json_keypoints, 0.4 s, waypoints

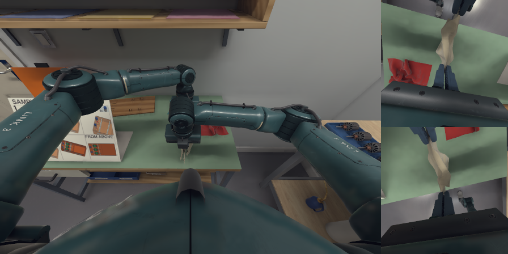R 385 23 160, 18 0 -98, -2 -100 -1, 2. L 510 22 160, -14 1 -99, 1 100 1, 5. Base. Head 0 48. Camera 108 0 575, 67 0 -74, 0 -100 0
{"right": {"points": [363.3, 22.6, 277.5, 385.6, 33.9, 159.6, 385.1, 11.9, 159.4]}, "left": {"points": [526.9, 21.3, 279.0, 510.1, 34.6, 160.3, 509.9, 9.5, 160.2]}, "base": [0.0, 0.0, 0.000], "head": [0.000, 0.837]}

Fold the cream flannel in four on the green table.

{"right": {"points": [363.5, 23.3, 278.8, 385.8, 33.3, 160.9, 385.3, 13.3, 160.8]}, "left": {"points": [526.9, 21.2, 279.3, 509.9, 35.5, 160.6, 509.6, 8.9, 160.5]}, "base": [0.0, 0.2, 0.000], "head": [0.001, 0.837]}
